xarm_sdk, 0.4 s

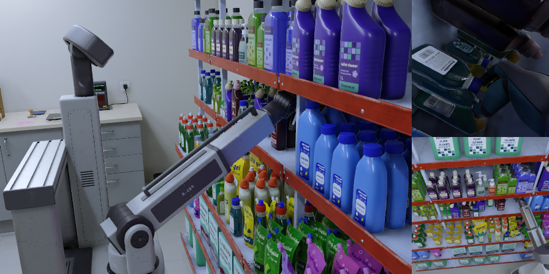R 825 256 482, 97 -7 -25, 7 100 -1, 48, tips 15 16 122, 21 79 123, 4 80 123, -12 79 120, -28 81 107. Base. Camera 35 -1159 832, 21 94 -27, 97 -23 -4
arm.set_servo_cartesian([824.6, 255.7, 481.8, -178.4, 75.6, 177.5])
arm.set_gripper_position(441)
arm.move_thumb(15.0, 16.0, 121.8)
arm.move_index(21.1, 79.0, 123.1)
arm.move_middle(3.9, 79.7, 123.3)
arm.move_ring(-12.3, 79.5, 119.6)
arm.move_little(-27.8, 81.0, 106.6)
base.move(0.0, 0.0, 0.0)

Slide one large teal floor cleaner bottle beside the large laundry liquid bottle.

arm.set_servo_cartesian([837.1, 254.8, 494.5, -176.1, 81.5, 176.0])
arm.set_gripper_position(458)
arm.move_thumb(15.1, 15.4, 121.8)
arm.move_index(21.0, 79.7, 123.0)
arm.move_middle(3.9, 80.3, 123.2)
arm.move_ring(-12.2, 81.5, 119.6)
arm.move_little(-27.8, 82.1, 106.6)
base.move(0.0, -0.1, 0.0)
